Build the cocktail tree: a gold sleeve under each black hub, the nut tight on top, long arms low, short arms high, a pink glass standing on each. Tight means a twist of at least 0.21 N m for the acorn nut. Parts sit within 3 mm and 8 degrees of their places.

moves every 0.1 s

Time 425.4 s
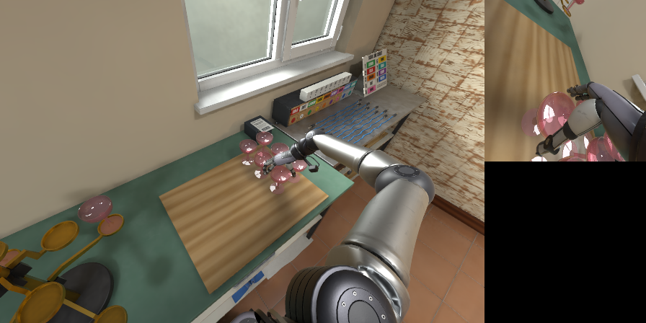C546 R534642373500600500401500514080t513482600i517595602m504596602r490597599e576572306 E463546

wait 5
Ri500503498
hold
hold
hold
hold
Rt500503501i501500500m500498501r500497501
Rt500508504i500489504m500495503r500494503
Rr500494503
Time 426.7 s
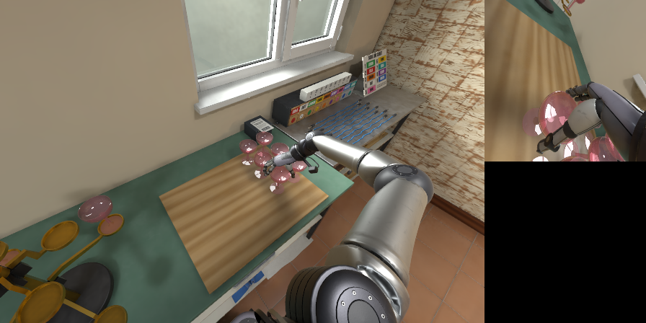C546 R534642373500600500401500514080t513486602i518588605m504593603r490593600e576572307 E463546

Rm500495502r500495502
Rt500501500i500502499m500495501r500495501
Rm500495501r500496501
Rr500494500
Rm500494500r500495500
Rr500495500
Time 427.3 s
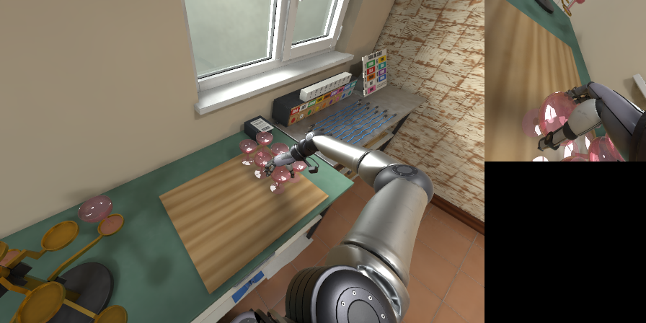C546 R534642374500600500401500514080t513487602i517584606m504584605r490583602e576572307 E463546

Rm500495500r500495500
Rm500494500r500495500
Rr500495500
Rm500495500r500495500
Rm500495500r500495500
Rm500495500r500495500
Rm500495500r500495500
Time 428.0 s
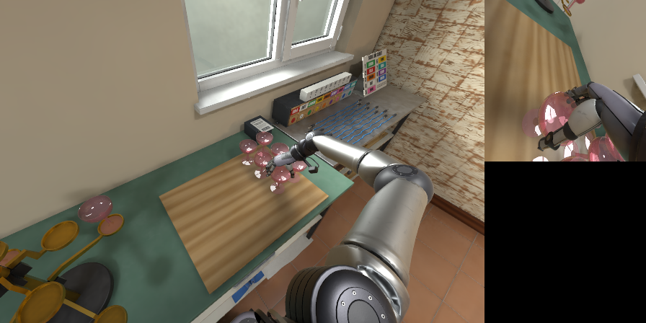C546 R534642373500600500401500514080t513487602i517584606m504575605r490574602e576572307 E463546

Rt500504501i500501500m500499500r500502500
Rt500510503i500497501m500499500
Rt499516504i500494502m500497500
Rt499514503m500495500
Rt500516504i500491501m500489499r500498500
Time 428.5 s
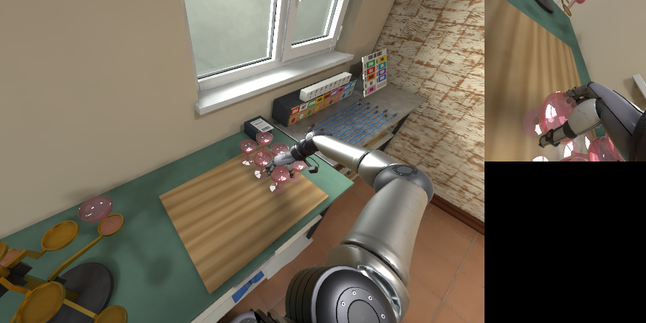C546 R534642374500600500401500514076t513491603i518583606m503577605r490576602e576572307 E463546

hold
Ri500493500r500497500
Ri500497500
hold
R498494498
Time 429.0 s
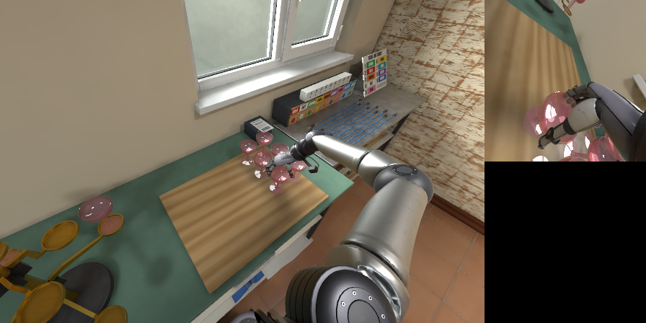C546 R534642374500600500401500514075t513489603i518579606m503576605r490575602e576572307 E463546

R496485497
R486478489t498517504
R473474479500499501500
R458474467500498500500
R448475459500497500500
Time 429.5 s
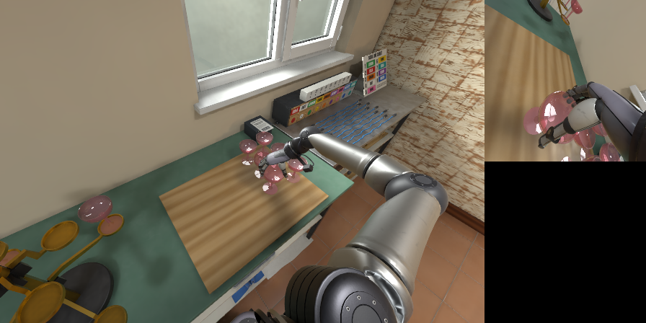C546 R523633366500600500401500512075t513490603i518579606m503577605r490575602e580574302 E463546

R442476454500497500500
R440476452500497500500t497516504i499497501m501488499
R439477452500497500500
R439478451500497500500
R440478451500496500500
